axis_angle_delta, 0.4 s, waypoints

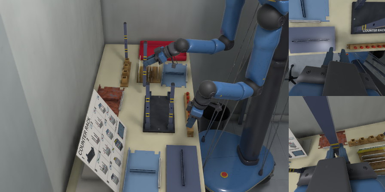R 566 -116 239, 85 -12 -51, -15 -99 0, 18. L 402 328 181, 23 -12 -97, -35 -94 3, 25. Base. Camera 717 1419 1246, -7 -77 -63, -100 10 0

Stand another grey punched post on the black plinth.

right position: -2.0 3.9 -0.9; rotation: -0.07 0.96 0.27 0.9; gripper: 0.0
left position: 0.0 0.0 0.0; rotation: 0.55 0.50 0.67 0.2
base: 0.0 0.0 0.0
